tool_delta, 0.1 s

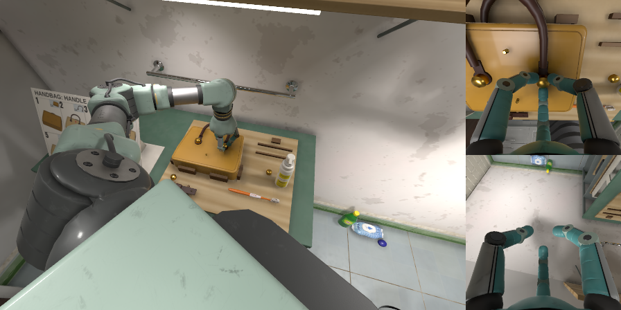R 526 270 61, 31 79 53, -76 -13 63, 38, tips 0 -27 147, 23 13 146, -23 13 146. L -34 603 504, 0 100 0, 96 0 27, 18, tips 0 17 146, 16 -8 146, -15 -9 146. Base. Head 42 53. Camera 694, 0 80 60, 100 0 0

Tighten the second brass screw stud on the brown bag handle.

R500500500500500500501t500500500i500500500m501501500 L500500500500500501485t500496499i495503498m505502498 B500500500 E499500
